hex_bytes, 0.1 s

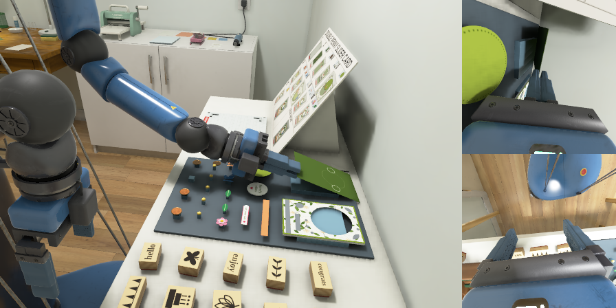R -215 357 304, -8 100 1, 6 0 100, 94. L 147 369 559, 96 25 -15, 24 -97 -4, 5. Base. Camera 1226, 2 52 86, 100 -4 0

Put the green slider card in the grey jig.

800800800800800800000800800800800800800FEE800800800
